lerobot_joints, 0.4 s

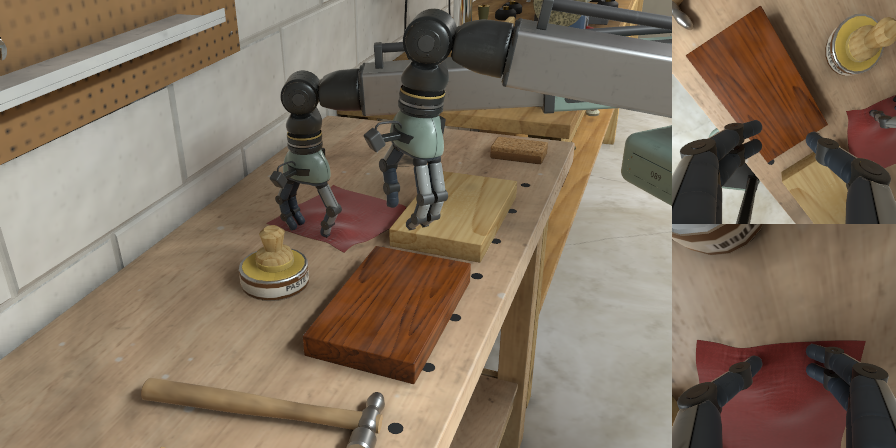R joints 26 87 259 0 -87 30, 659 -474 17, 1 -1 -100, 56 -83 1, 48, tips 0 -33 146, 12 32 146, -12 32 146. L joints -36 99 219 -1 -92 136, 590 -214 154, 11 -7 -99, 17 -98 8, 48, tips 0 33 146, 12 -32 147, -12 -32 147. Torso joints 664. Camera 969 612 615, -28 -84 -47, -94 34 -5
{"right_j1.pos": 26.3, "right_j2.pos": 87.3, "right_j3.pos": 258.8, "right_j4.pos": -0.4, "right_j5.pos": -86.7, "right_j6.pos": 29.9, "right_grip.pos": 38, "right_thumb_x.pos": 0.0, "right_thumb_y.pos": -32.8, "right_thumb_z.pos": 145.8, "right_index_x.pos": 11.5, "right_index_y.pos": 31.9, "right_index_z.pos": 146.4, "right_middle_x.pos": -11.5, "right_middle_y.pos": 32.1, "right_middle_z.pos": 146.4, "left_j1.pos": -35.7, "left_j2.pos": 99.2, "left_j3.pos": 218.9, "left_j4.pos": -0.7, "left_j5.pos": -91.7, "left_j6.pos": 135.6, "left_grip.pos": 38, "left_thumb_x.pos": 0.0, "left_thumb_y.pos": 32.9, "left_thumb_z.pos": 145.7, "left_index_x.pos": 11.5, "left_index_y.pos": -31.7, "left_index_z.pos": 146.5, "left_middle_x.pos": -11.5, "left_middle_y.pos": -31.9, "left_middle_z.pos": 146.7, "t1.pos": 664.1}

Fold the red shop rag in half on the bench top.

{"right_j1.pos": 26.3, "right_j2.pos": 87.1, "right_j3.pos": 259.7, "right_j4.pos": -0.3, "right_j5.pos": -86.7, "right_j6.pos": 29.8, "right_grip.pos": 19, "right_thumb_x.pos": 0.0, "right_thumb_y.pos": -16.9, "right_thumb_z.pos": 143.8, "right_index_x.pos": 11.5, "right_index_y.pos": 24.6, "right_index_z.pos": 146.4, "right_middle_x.pos": -11.5, "right_middle_y.pos": 24.6, "right_middle_z.pos": 146.4, "left_j1.pos": -35.7, "left_j2.pos": 99.2, "left_j3.pos": 219.2, "left_j4.pos": -0.7, "left_j5.pos": -91.7, "left_j6.pos": 135.6, "left_grip.pos": 38, "left_thumb_x.pos": 0.0, "left_thumb_y.pos": 33.1, "left_thumb_z.pos": 145.7, "left_index_x.pos": 11.5, "left_index_y.pos": -31.6, "left_index_z.pos": 146.5, "left_middle_x.pos": -11.5, "left_middle_y.pos": -32.2, "left_middle_z.pos": 146.7, "t1.pos": 664.0}
